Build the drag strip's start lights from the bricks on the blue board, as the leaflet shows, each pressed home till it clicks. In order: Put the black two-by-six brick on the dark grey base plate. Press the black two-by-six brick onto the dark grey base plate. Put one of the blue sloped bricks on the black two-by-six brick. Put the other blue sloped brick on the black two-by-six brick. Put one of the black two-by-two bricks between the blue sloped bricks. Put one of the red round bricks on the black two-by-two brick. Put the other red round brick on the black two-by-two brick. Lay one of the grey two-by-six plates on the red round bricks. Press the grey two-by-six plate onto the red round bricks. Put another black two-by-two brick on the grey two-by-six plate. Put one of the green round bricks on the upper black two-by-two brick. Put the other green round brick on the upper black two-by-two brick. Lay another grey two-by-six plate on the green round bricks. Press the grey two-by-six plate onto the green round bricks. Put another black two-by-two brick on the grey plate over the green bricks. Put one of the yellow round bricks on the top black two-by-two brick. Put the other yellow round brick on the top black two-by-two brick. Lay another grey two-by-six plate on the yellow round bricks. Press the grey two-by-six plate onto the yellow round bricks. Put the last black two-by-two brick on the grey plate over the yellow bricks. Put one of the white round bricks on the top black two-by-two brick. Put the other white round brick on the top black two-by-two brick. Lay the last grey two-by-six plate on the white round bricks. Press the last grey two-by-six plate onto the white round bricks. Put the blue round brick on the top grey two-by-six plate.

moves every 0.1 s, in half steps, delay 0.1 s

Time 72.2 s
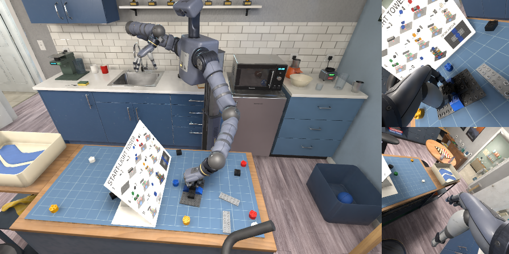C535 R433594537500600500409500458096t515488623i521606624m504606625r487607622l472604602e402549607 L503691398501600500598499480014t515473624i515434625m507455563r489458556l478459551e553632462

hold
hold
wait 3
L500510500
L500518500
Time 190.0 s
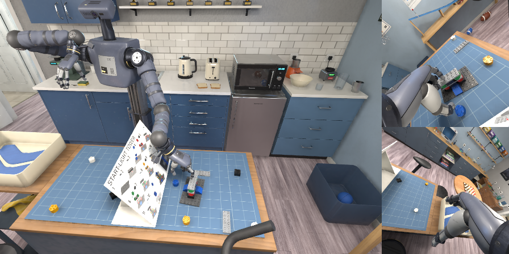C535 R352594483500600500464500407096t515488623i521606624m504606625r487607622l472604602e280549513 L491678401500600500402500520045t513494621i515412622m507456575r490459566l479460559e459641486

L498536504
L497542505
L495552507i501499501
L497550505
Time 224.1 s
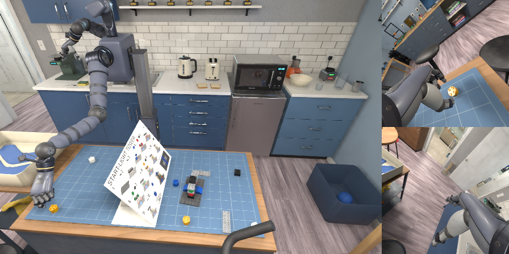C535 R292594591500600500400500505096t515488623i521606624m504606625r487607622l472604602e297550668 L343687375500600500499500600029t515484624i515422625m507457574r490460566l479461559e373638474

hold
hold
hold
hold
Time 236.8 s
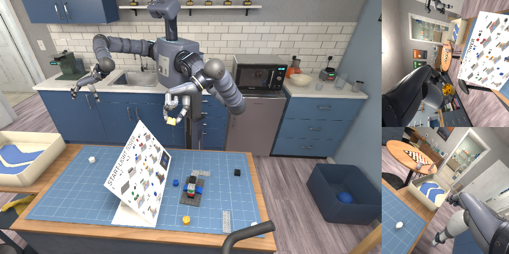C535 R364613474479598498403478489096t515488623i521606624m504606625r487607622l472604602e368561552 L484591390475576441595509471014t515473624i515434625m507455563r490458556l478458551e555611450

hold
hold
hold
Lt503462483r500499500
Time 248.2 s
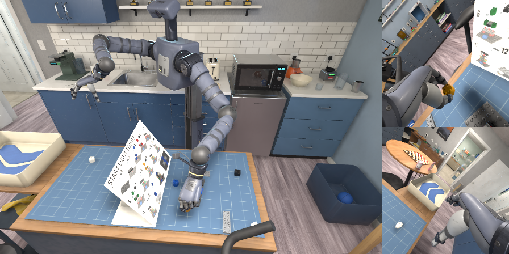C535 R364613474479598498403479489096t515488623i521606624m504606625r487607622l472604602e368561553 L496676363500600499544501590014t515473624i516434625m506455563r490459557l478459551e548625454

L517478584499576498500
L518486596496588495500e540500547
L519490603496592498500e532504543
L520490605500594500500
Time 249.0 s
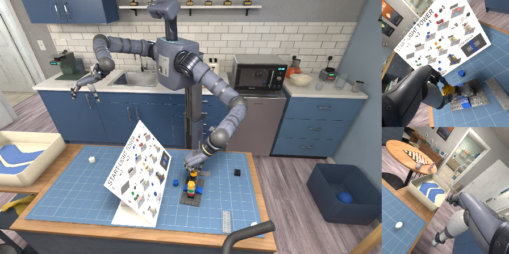C535 R364613475479598497403478489096t515488623i521606624m504606625r487607622l472604602e368561553 L504667402500600497600500493014t515473624i516434626m506455563r490457556l478458551e563621467

L504520517504516499500
L502508506
hold
hold
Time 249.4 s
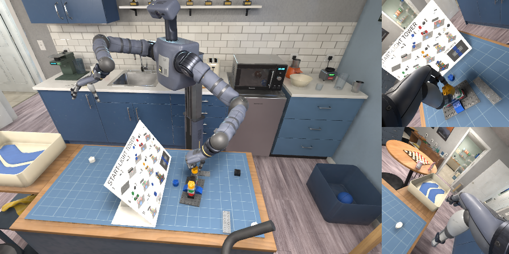C535 R364613474479598497403478489096t515488623i521606624m504606625r487607622l472604602e368561553 L505671407500600500597500477014t515473624i516434626m506455563r490457556l478458551e563621467

hold
hold
hold
L498510501500498500500
L497520505501496502500
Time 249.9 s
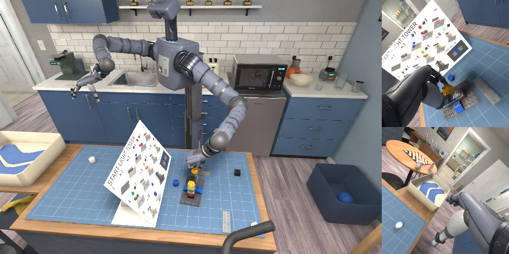C535 R364613474479598497403479489096t515488623i521606624m504606625r487607622l472604602e368561553 L505671406500600500597500477014t515473624i516434626m506455563r490457556l478458551e563621467

L498526504501496502500
L498528501500498500500
L497520497
L499510496
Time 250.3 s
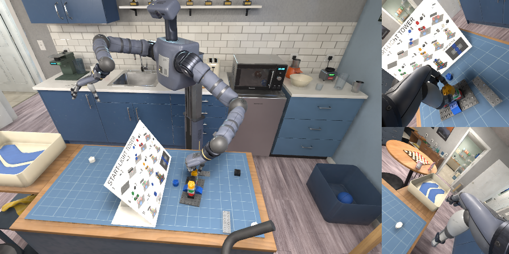C535 R364613474479598497403478489096t515488623i521606624m504606625r487607622l472604602e368561553 L504677407500600500598500479014t515473624i516434626m506455563r490457556l478458551e562623468

L500506497
L499506498t506462483i506537482
L500504500
hold
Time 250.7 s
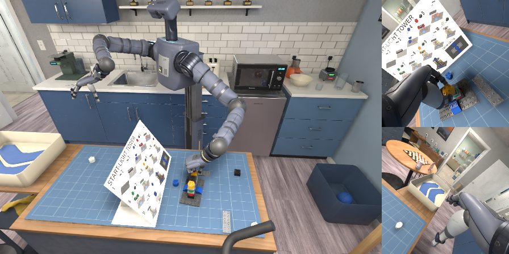C535 R364613475479598497403478489096t515488623i521606624m504606625r487607622l472604602e368561553 L504678406500600500598500479014t515474624i516434625m506455563r490457556l478458551e562623467

hold
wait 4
L500510500
L502516499
L502524499
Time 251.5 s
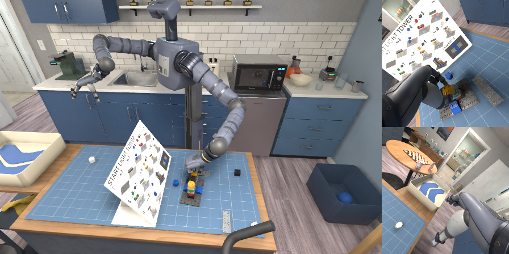C535 R364613475479598497403478489096t515488623i521606624m504606625r487607622l472604602e368561553 L504678406500600500598500479014t515474624i516434625m506455563r490457556l478458551e561623467

L500528497
L502526496t504462483
L502524496
L502514499
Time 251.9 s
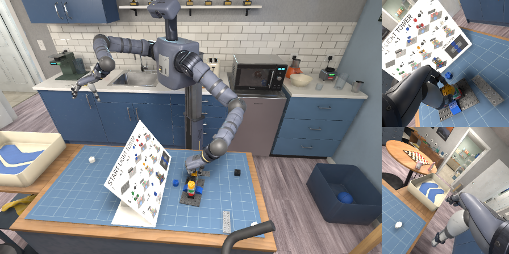C535 R364613476479598497403478489096t515488623i521606624m504606625r487607622l472604602e368561553 L504679406499600499598500479014t515474624i516434625m506455563r490457556l478458551e561624467

L503506500t503470489i504529488
L502504499t501489498i501510498
Lt500501500i499500500
Lt499502500i497498500
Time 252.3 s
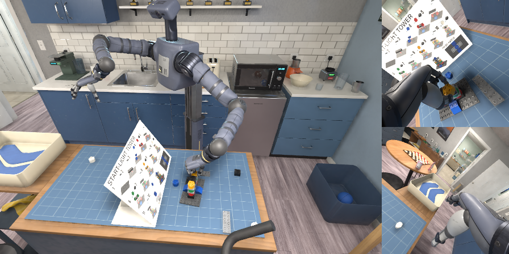C535 R364613474479598498403479489096t515488623i521606624m504606625r487607622l472604602e368561553 L504679406500600500598500479015t516474624i519434626m506455563r490457556l478458551e561624467

Lt499503500i499497500
Lt500504500i500497500
Lt500507500i499492500m500501505r500502504l501502503
L500500500t500505500i499494500m500502507r500501504l500501503
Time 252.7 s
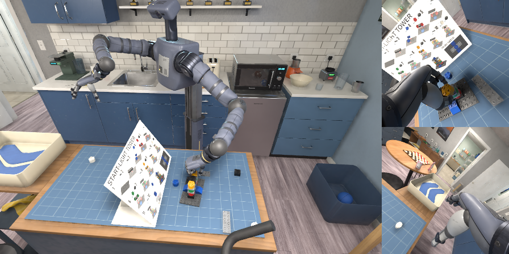C535 R364613475479598497403478489096t515488623i521606624m504606625r487607622l472604602e368561553 L504680406500600500598500479020t515478624i516430626m506455563r490457556l478458551e561624467

Lt500502500m500502508r500502507l500501504
Li500500499m500500506l500501502
Lm500499504r500500503l501502504
Lr500500502
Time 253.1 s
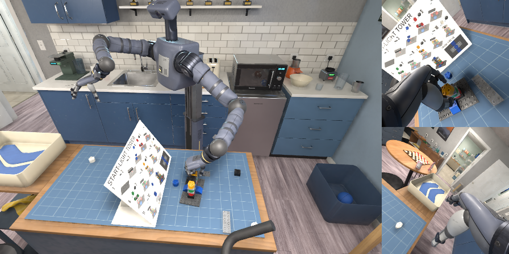C535 R364613475479598497403478489096t515488623i521606624m504606625r487607622l472604602e368561553 L504680406500600500598500479026t515482624i515425626m506457572r490460563l478460555e561624467

Lr500500502
Lm500500501l500500502
Lr500500501
Lr500500501
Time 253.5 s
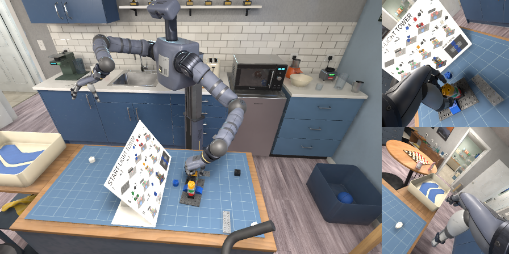C535 R364613474479598497403478489096t515488623i521606624m504606625r487607622l472604602e368561553 L504680406500600500598500479026t515482624i515425625m506456574r490460565l479461559e561624467

Lt500503501i500495501
Lt500512502i499485502
Lt500522501i500479501
Lt500525498i500478498
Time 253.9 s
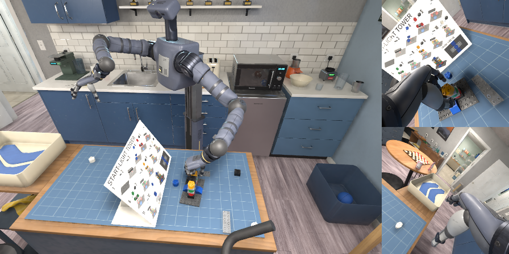C535 R364613474479598497403479489096t515488623i521606624m504606625r487607622l472604602e368561553 L504680406500600500598500479039t515489626i514415627m506456574r490460566l478461559e561624467

Lt501518497i501484497
Lt500510497
Lt500504499
hold
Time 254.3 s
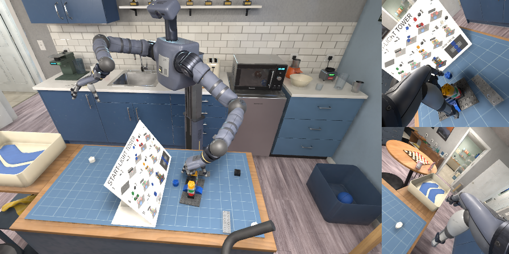C535 R364613474479598497403478489096t515488623i521606624m504606625r487607622l472604602e368561553 L504680406500600500598500479071t515511623i515395624m506456574r490460566l478461559e561624467

L500496500t500492501i500504501
L500482500t500484501i500511502
L502468499500498500500t500485499i500512501e510484500
L505464491500484500500t500489494i500513495
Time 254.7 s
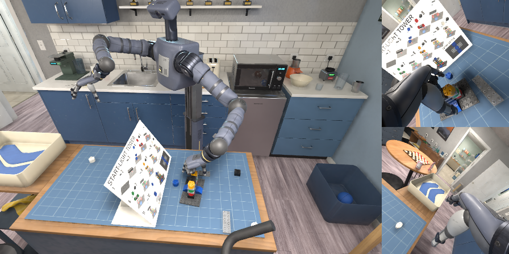C535 R364613474479598497403479489096t515488623i521606624m504606625r487607622l472604602e368561553 L504677406500600500598500479056t515501624i515403626m506456574r490460566l478461559e561623467

L509470480500466500500t501489488i500511491
L516482466500444497500t501489485i501513483
L524492453500426497500t500492490i500510488
L527500447500416497500t499493497i500506498m500500499r500500499l500500499
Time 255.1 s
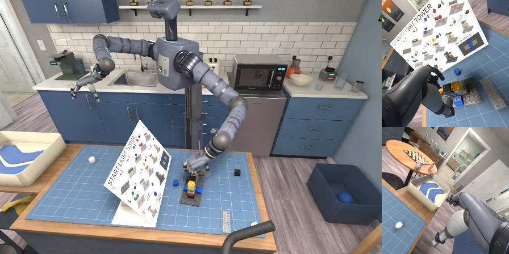C535 R364613475479598497403479489096t515488623i521606624m504606625r487607622l472604602e368561553 L507672400501600501599499511032t516486611i516421612m506456574r490460566l478461559e564622470

L527506447500414497500t500499497i500500497m499500500r500501500l501500500
L530510448500412497500t500497500i501504498m500500499r500500499
L533514448500412497500t501489498i502512494m500500497r500500497l500499498
L537520450500414497500t500499499i500501499m500500501r500500501l500500501
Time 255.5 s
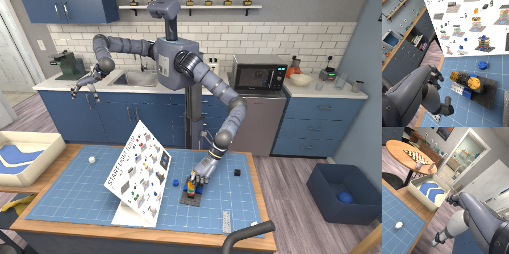C535 R364613474479598497403478489096t515488623i521606624m504606625r487607622l472604602e368561553 L513673389502600503572497569026t516482608i516425608m506456573r490460565l479461559e564625474

L541524452502414496500t500502498i499496500r500500501l500500501
L546530455503412495500t500506499i499493501m500500502
L549536458503412495500
L549538458503412495500
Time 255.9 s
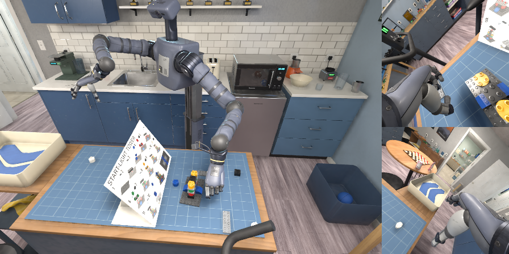C535 R364613474479598497403478489096t515488623i521606624m504606625r487607622l472604602e368561553 L523679379501600506516493599026t516481607i516424608m506456574r490460566l479461560e560630473

L545536461503412497500
L540534463500412497500
L534532465497412497500
L526530469496414495500
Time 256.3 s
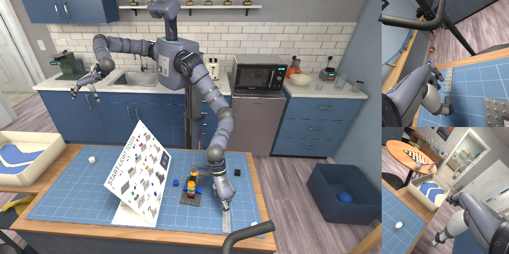C535 R364613474479598497403478489096t515488623i521606624m504606625r487607622l472604602e368561553 L532687370497600507453492588027t516482607i516424608m506456574r490460566l479461560e548637467

L522528470496414495500e424504441
L518524468495414494500e419490432
L516522469494418492500
L511518476497432493500
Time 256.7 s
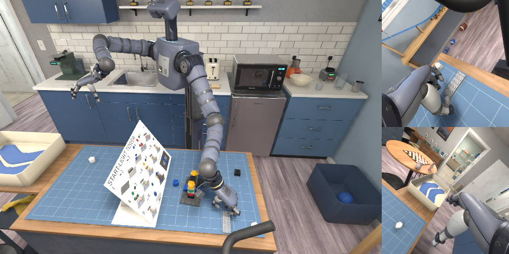C535 R364613475479598497403478489096t515488623i521606624m504606625r487607622l472604602e368561553 L537692363497600502409497542027t516482607i516424608m506456574r490460566l479461560e532638455

L507512484498450494500
L504506492500474497500
hold
L501498502
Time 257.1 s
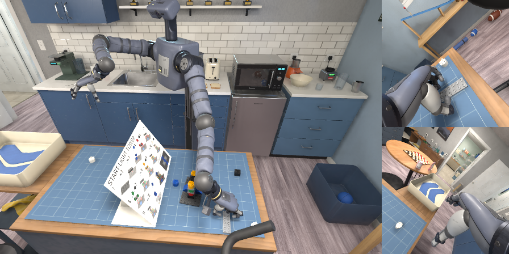C535 R364613474479598497403479489096t515488623i521606624m504606625r487607622l472604602e368561553 L538695360500600500401500513027t516482607i516424608m506456574r490460566l479461560e518632443

hold
hold
hold
hold
hold
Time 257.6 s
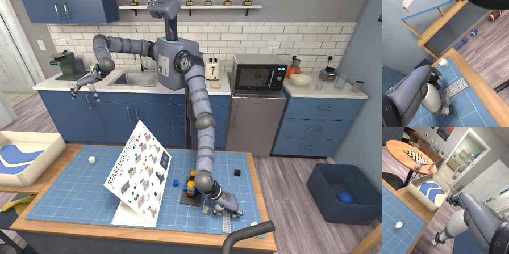C535 R364613474479598497403478489096t515488623i521606624m504606625r487607622l472604602e368561553 L538695360500600500401500513027t516482607i516424608m506456574r490460566l479461560e518631443

hold
L502520499
L503542497499500498500t500499500
L500546497t500497499i500503499m500500499l500500499
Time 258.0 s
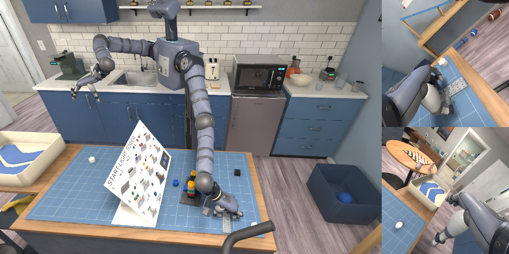C535 R364613475479598497403478489096t515488623i521606624m504606625r487607622l472604602e368561553 L538698360500600500401500513027t516482607i516424608m506456574r490460566l479461560e518631442

L499540498t500496500i500503500m500501500l501500500
L500522500t501496500i501505500m500500501l500500501
L500506500i501504500m500500501l500500501
Li501505500
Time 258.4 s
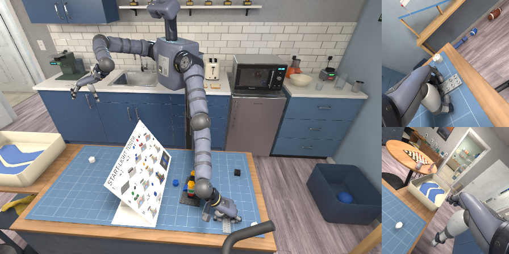C535 R364613474479598498403479489096t515488623i521606624m504606625r487607622l472604602e368561553 L539705359500600500401500513020t517478606i517428607m506457575r490460566l479461560e513628439

Lt500499500i500505500
Lt500497500i500504500
Lt500497500i500505500
Lt500499499i500502499m500500499l500500499
Lt500494498i501507497m500500497r500500498l500500498
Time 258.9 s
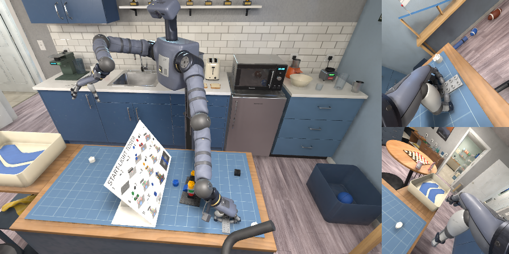C535 R364613474479598497403479489096t515488623i521606624m504606625r487607622l472604602e368561553 L538705359500600500401500513016t517476607i517433608m506457575r490460566l479461560e512628439

Lt501488496i502511495r500500497l501500497
Lt501487495i502513494m500500497
Lt502485495i503515494m500500497r500500497l501499497
Lm500500497r500500497
